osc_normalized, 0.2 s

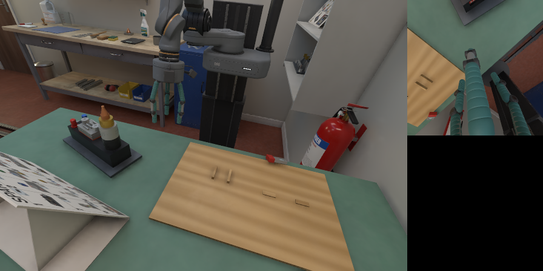R 451 -137 129, 15 -1 -99, -9 -100 0, 84. Base. Camera 1008 124 507, -78 -16 -60, -26 96 8

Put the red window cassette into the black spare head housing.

[-0.040, 0.208, 0.005, -0.034, -0.033, 0.176, -0.31, 0.000, 0.000, 0.000]
